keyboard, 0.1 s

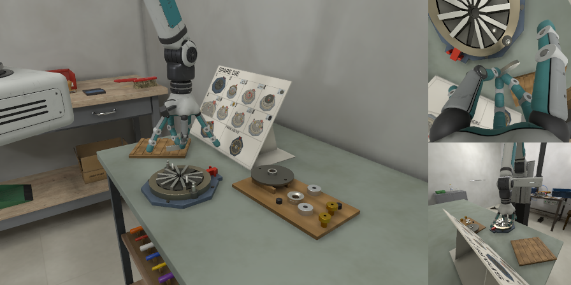R -103 348 869, -5 100 -3, -26 1 97, 4, tips 0 -10 146, 94 -31 143, 6 8 147, -6 8 147, -98 -32 141. Base. Camera 433, -1 37 93, 100 3 0

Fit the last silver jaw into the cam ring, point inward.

> d9 f1 s16 q8 j1 x4
